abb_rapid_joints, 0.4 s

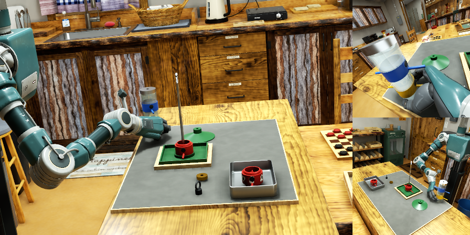R joints 35 22 -69 105 -159 37 -91, 451 200 36, -13 81 -57, 99 16 0, 49, tips 15 14 124, 23 78 125, 6 78 125, -10 41 58, -21 40 52. Torso joints 730. Base. Camera 790 -1610 644, -13 95 -30, 99 11 -10
MoveAbsJ [35.0,22.2,-68.6,105.5,-159.4,36.7,-90.5], vmax, fine, tool0;
g_MoveTo 48.7;
Set_thumb [15.1,14.4,124.3];
Set_index [23.2,78.4,125.0];
Set_middle [6.0,78.0,125.3];
Set_ring [-9.7,40.8,57.9];
Set_little [-21.1,40.1,52.4];
Set_torso [729.8];
Set_base [0.0,0.0,0.0];

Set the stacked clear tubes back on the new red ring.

MoveAbsJ [37.7,23.2,-67.3,109.6,-156.9,41.3,-89.5], vmax, fine, tool0;
g_MoveTo 33.8;
Set_thumb [16.1,35.4,120.3];
Set_index [22.6,69.9,123.9];
Set_middle [5.9,66.2,122.7];
Set_ring [-9.7,41.8,55.9];
Set_little [-21.1,41.1,51.4];
Set_base [-0.1,0.0,0.0];
